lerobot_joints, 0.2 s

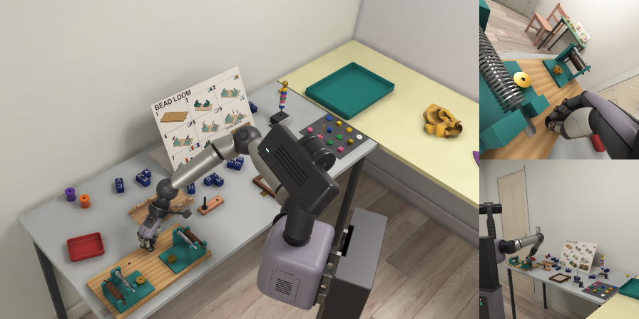R joints 106 39 47 93 -40 -29 -59, 505 -65 831, 1 1 -100, 26 97 1, 0, tips 12 34 105, 20 47 104, 5 44 104, -8 35 51. Torso joints 741. Base. Camera -48 847 2210, 22 -70 -68, -93 -35 7
{"j1.pos": 105.7, "j2.pos": 39.5, "j3.pos": 47.3, "j4.pos": 93.0, "j5.pos": -39.6, "j6.pos": -29.1, "j7.pos": -58.9, "grip.pos": 0, "thumb_x.pos": 12.1, "thumb_y.pos": 33.6, "thumb_z.pos": 104.7, "index_x.pos": 20.0, "index_y.pos": 47.2, "index_z.pos": 104.3, "middle_x.pos": 4.9, "middle_y.pos": 43.6, "middle_z.pos": 103.8, "ring_x.pos": -8.2, "ring_y.pos": 34.6, "ring_z.pos": 50.5, "t1.pos": 740.9, "forward.pos": 0.0, "left.pos": 0.0, "turn_left.pos": 0.0}

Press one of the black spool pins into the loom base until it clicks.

{"j1.pos": 105.1, "j2.pos": 39.2, "j3.pos": 47.1, "j4.pos": 92.6, "j5.pos": -39.7, "j6.pos": -29.0, "j7.pos": -59.1, "grip.pos": 0, "thumb_x.pos": 13.5, "thumb_y.pos": 39.2, "thumb_z.pos": 102.8, "index_x.pos": 19.5, "index_y.pos": 44.2, "index_z.pos": 103.4, "middle_x.pos": 5.0, "middle_y.pos": 43.2, "middle_z.pos": 103.6, "ring_x.pos": -8.2, "ring_y.pos": 34.1, "ring_z.pos": 50.8, "t1.pos": 740.2, "forward.pos": 0.0, "left.pos": 0.0, "turn_left.pos": 0.0}
